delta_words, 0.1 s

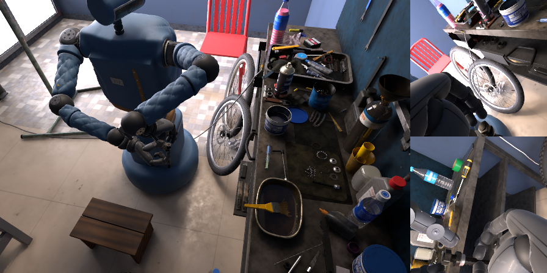R -135 789 590, 97 -3 23, 22 44 -87, 0, tips 18 36 107, 24 52 109, 6 45 63, -14 43 56. L -140 733 588, 0 100 0, -51 0 -86, 24, tips 16 -27 124, 25 -67 125, 6 -67 125, -13 -40 67. Camera 876, 0 76 65, 100 0 0

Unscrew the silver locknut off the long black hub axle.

R right 0t505515495i499481481m500500500r500500500 L right 1 down 1 tipaway 0 close 11t500494500i499506500m500505500r500500500
